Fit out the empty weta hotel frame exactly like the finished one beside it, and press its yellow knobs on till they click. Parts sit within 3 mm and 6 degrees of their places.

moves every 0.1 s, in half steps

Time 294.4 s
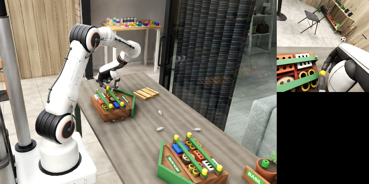C526 R462659585500600500405500532006t524545655i526582657m509562605r486557594l470555584e450560493

Rt500502499i500499498m500500499r500500499l500500499
Rm500500497r500501497l500501498
R500498497i500500499m500500496r500501496l500501497
R500494497t500502500i500498500
R500490497m500500498r500500498l501500498
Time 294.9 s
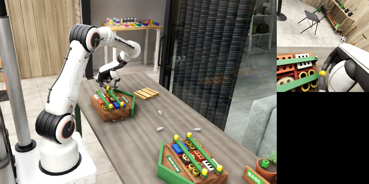C526 R462659585500600500405500532006t524545654i526582656m509562602r486558591l470556582e450560493

R500488497
Rm500500499r500500499
hold
Rt500502500i500497499
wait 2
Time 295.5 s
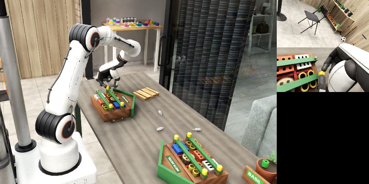C526 R462657585500600500405500532003t524547655i526581657m509562600r486557589l470556580e450560493

R500476500t500501500i500499500
R502460507t500499500i500501500
R508470526500508500500t500497500i500504500m500500501r500500501l500500501
R513496547500516500500t500492500i499510500m500500503r500500503l500500502
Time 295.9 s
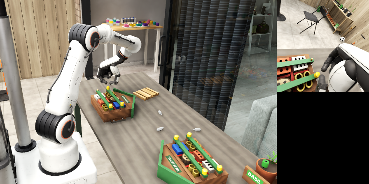C526 R463652587500600500406500534005t524546655i526582657m509562600r486557589l470556581e450560493

R515518551500524500500i499510500l500500503
R512530544500532500500t500497500m499500503r500500503
R512534538503536500500i499502499m499500503l500499502
R512536538504534498500
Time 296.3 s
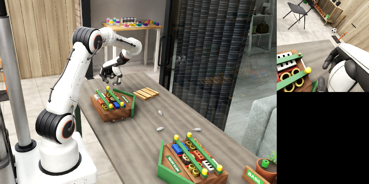C526 R466658598499600499416500554015t524541655i525592657m509562604r486557593l470556584e452563497

R512544541504524498500
R512552544503514500500
R508550530503506500500
R503540512
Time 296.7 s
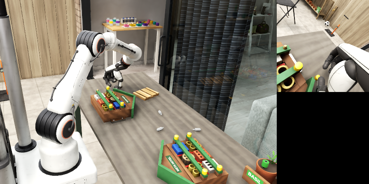C526 R468668606499600498423500564015t524541655i524592656m509562605r486557593l469555584e454569503

R500520500
hold
hold
hold
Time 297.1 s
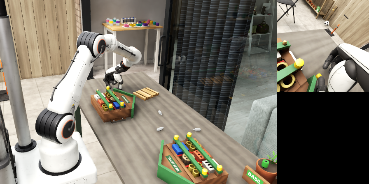C526 R468671607500600500423500564015t524541655i524592656m509562605r486557593l469555584e454569504

hold
R502516501
R503532502
R503538500
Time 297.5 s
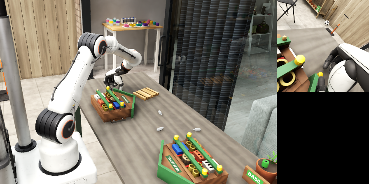C526 R469676608500600500423500564015t524541655i524592656m509562605r486557593l469555584e455571505

R501528498
R500514497
hold
hold
Rt500504500i500498500
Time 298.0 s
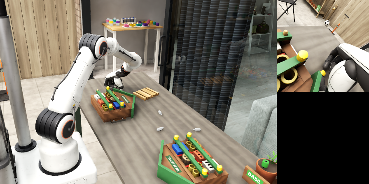C526 R469679608500600500423500564015t524541655i524592656m509562605r486557593l469555584e455572506

Rt500506500i501495500
hold
Ri500495500
Ri500495500
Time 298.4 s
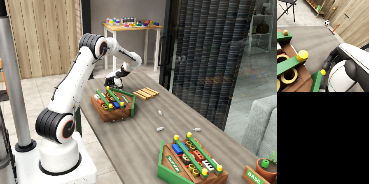C526 R469679608500600500423500564007t524547655i525587656m509562605r486557593l469555584e455572506

Rt500502500i500495500
R500500497t500503500i501495500
Rt500499500i500499500
Rt501503498i501496498m500500498r500500499l501500499
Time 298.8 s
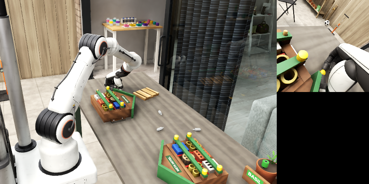C526 R469679608500600500423500564004t524548655i526584657m509562605r486557593l469555584e455572506

Rt501508496i501492496m500500495r500500496l501501496
Rt501511495i502489495
Rm500500495r500500496l501501496
Rt501511496i502490496m500500496r500500496l501501497
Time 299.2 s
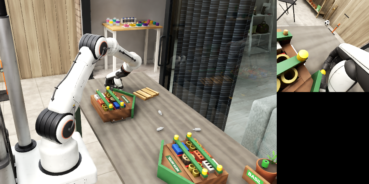C526 R469679607500600500423500564002t524549654i526582656m509562600r486557589l470556580e455572506

Rm500500496r500500496l501501497
Ri501490495m500500496r500501496l500501497
R498494499m500500496r499501496l500501497
R498478499m500500496r499501496l500501497
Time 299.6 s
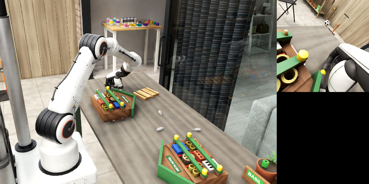C526 R469679607500600500423500564002t524549654i526582656m509562594r486558584l470558576e455572506

R498454496t502509496i502491496m500500496r499501496l500501497
R494430488t501506498i501495498m500501496l500501497
R487418481500502500500t501504498i501496498r500502498
R478424466500506500500t501505498i501495498m500502498
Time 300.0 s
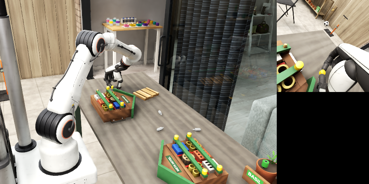C526 R468666606500600500423500564003t525549654i526583656m509563589r486559580l469559573e453567501

R470436456500512500500t501506498i501493497r500502499
R465440447500522500500t501508497i501492496m500501500
R461440442499530502500t501509497i501491496
R459438440499534502500t501510496i502490495
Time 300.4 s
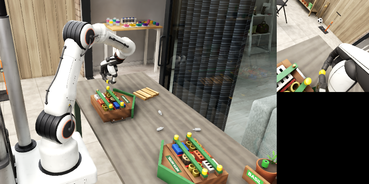C526 R460653595500600501434499576003t525549654i526583656m509564589r486560579l469559572e444554485

R459440440497532500500t501511495i502489494
R461454442497530500500
R465476447499526502500i502489495
R469516455500516500500
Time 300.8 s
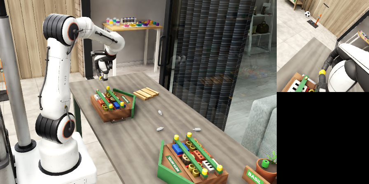C526 R453644584499600500452499588003t525549654i526582656m509564589r486560579l469559572e434547466

R477550463
R487556478
R495540489t501509497i502491496r499501499
R498520496t501510496i502490495
